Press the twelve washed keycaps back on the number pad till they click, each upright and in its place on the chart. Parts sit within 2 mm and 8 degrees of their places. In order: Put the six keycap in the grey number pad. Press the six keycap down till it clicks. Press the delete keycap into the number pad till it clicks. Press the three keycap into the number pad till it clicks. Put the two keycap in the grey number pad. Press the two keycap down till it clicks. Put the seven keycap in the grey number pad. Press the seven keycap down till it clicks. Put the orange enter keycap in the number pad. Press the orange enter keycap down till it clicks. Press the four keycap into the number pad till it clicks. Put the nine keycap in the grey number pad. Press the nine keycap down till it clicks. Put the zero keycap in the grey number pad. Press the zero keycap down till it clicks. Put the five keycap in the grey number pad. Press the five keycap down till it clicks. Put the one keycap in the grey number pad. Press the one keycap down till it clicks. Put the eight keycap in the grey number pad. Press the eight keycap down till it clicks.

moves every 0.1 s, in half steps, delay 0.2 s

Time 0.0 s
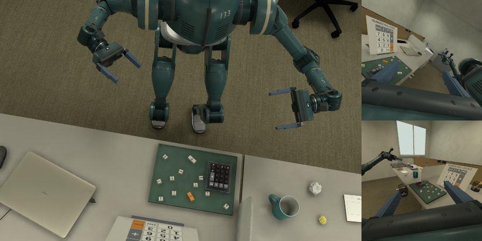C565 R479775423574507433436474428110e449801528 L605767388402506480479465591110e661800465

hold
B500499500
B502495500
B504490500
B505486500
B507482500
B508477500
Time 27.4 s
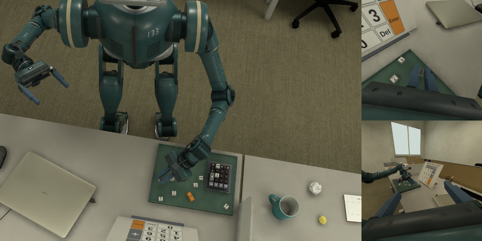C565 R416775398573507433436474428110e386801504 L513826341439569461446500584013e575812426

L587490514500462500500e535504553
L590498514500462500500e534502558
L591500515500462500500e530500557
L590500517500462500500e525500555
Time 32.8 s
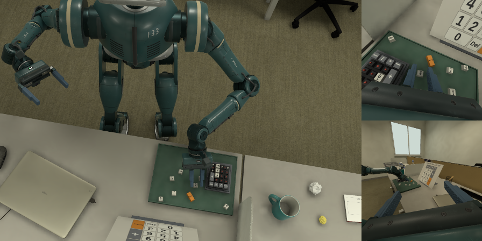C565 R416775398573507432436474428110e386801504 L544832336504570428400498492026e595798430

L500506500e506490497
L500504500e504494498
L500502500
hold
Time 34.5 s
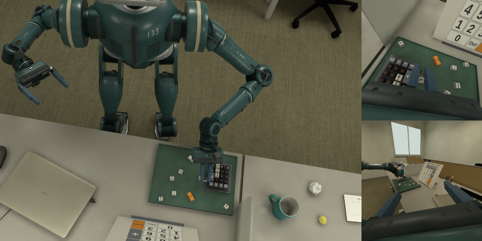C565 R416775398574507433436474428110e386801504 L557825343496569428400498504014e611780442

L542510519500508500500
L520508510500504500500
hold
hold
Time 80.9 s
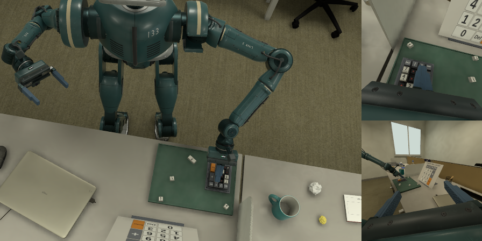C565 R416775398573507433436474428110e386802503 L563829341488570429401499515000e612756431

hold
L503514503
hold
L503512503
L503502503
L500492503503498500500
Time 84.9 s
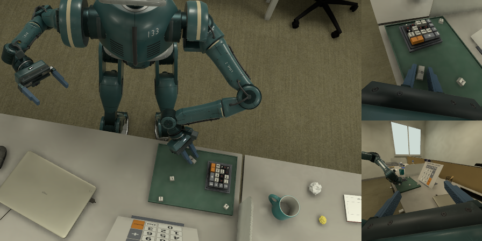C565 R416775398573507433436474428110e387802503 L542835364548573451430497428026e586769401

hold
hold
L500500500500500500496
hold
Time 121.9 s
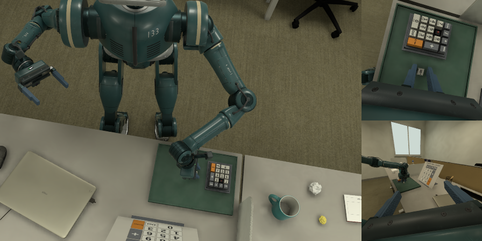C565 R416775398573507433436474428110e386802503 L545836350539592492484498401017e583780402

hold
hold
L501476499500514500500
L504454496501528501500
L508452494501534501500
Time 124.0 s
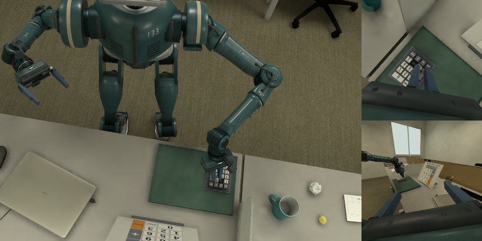C565 R416775398573507433436474428110e386802503 L563825341509591460403498476013e607766423

L517510494500538500500
L511512497500536500500
L504510498499530499500
L501506499499518499500
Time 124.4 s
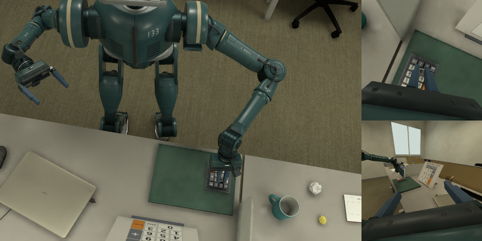C565 R416775398573507433436474428110e386802503 L567827339497591458400499505013e609765427

hold
hold
hold
L501506501
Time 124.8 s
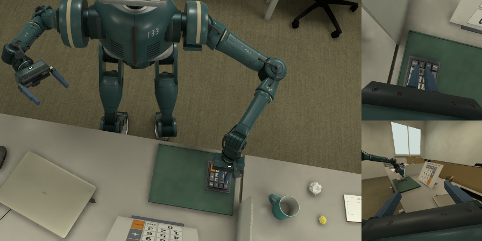C565 R416775398573507433436474428110e386802503 L568828339492591458401499516013e609766427

L501512501
L503512500
L500508500
L500506500
hold
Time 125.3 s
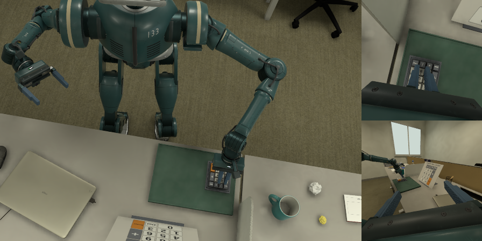C565 R416775398573507433436474428110e386802503 L568830339493591458401499516013e609766427

L500500500
hold
L500500500500500500510
L500500500500500500506
hold
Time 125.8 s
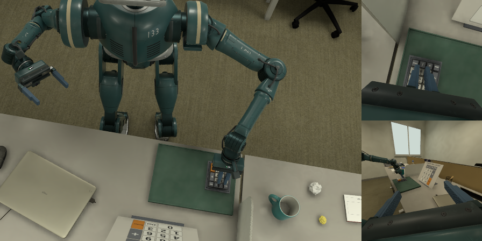C565 R416775398573507433436474428110e386802503 L568830339492591458401499516013e609766427

hold
hold
hold
L500496500
L499494499501500501480
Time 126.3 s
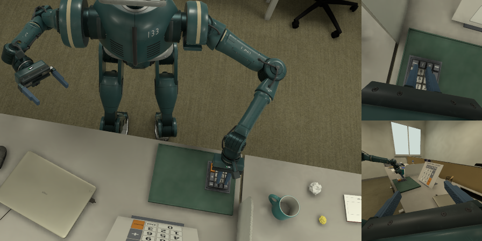C565 R416775398573507433436474428110e386802503 L568830339492591458401499516019e609766427

L499494499
hold
hold
hold
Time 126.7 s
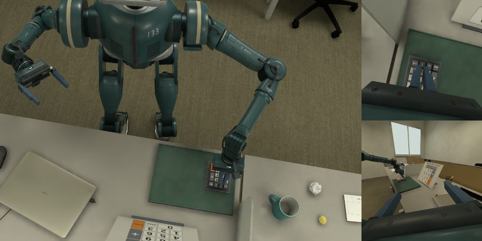C565 R416775398573507433436474428110e386802503 L568829339492591459401498516000e609766427

L500506500
L500512500
L500514500
L501516501
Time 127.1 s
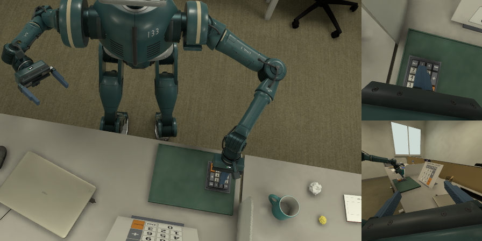C565 R416775398573507433436474428110e386802503 L568830339492591459401498516000e609766427

L501516501
hold
L501514501501500499500
hold
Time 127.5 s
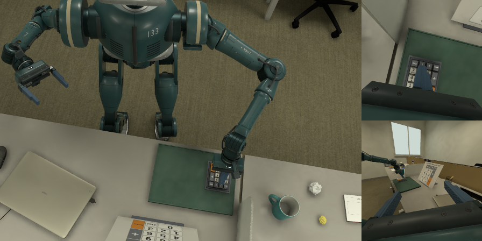C565 R415775398573507433436474428110e386802503 L568831339492591458401498516000e609767427

hold
hold
L500504500
L501490501
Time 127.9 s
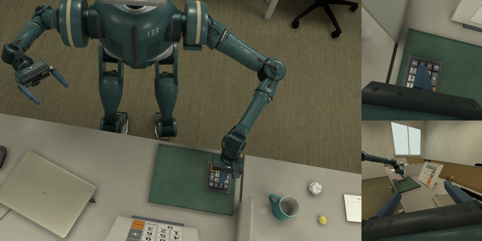C565 R415775398573507432436474428110e386802503 L568831339492590458401499516000e609767427

L499470504496500502500
L496450510487500502540
L493442529479500502540
L489440544469500504540
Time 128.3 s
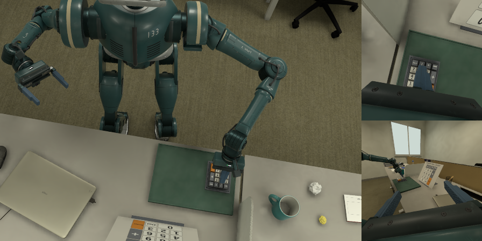C565 R416775398573507433436474428110e386802503 L567825340492589455401499516002e611765430

L488438552465500506540
L487440550465500506540
L489454539475500504540
L493468523486502504500
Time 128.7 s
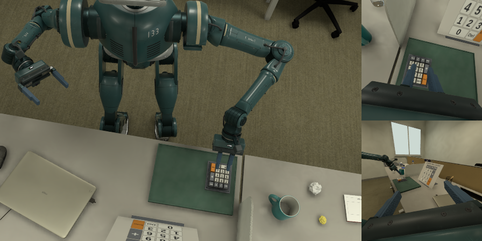C565 R416775398574507433436474428110e386802503 L565811351489575434401499516038e617758447

L496486510
hold
L500500500500500500500
hold
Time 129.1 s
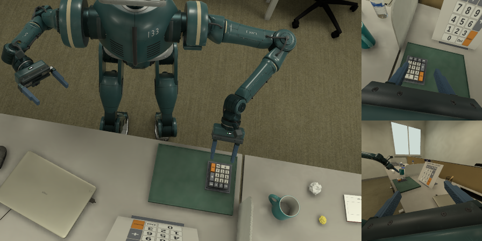C565 R416775398573507433436474428110e386802503 L564807355487570430401498517069e618756452

hold
hold
hold
hold
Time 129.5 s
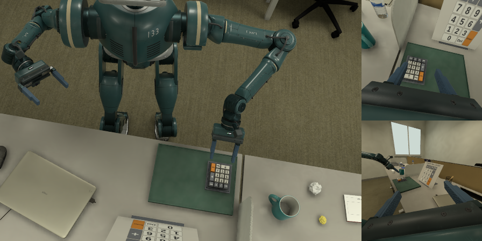C565 R416775398573507433436474428110e386802503 L564807354487570430401498517069e618756452

hold
hold
hold
hold
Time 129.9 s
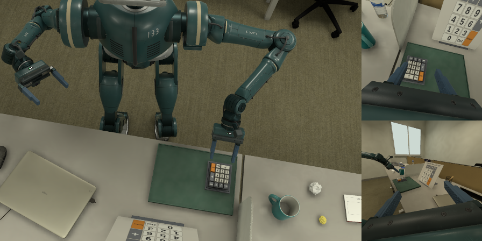C565 R416775398573507433436474428110e386802503 L564807354487570430401498517069e618756452

done
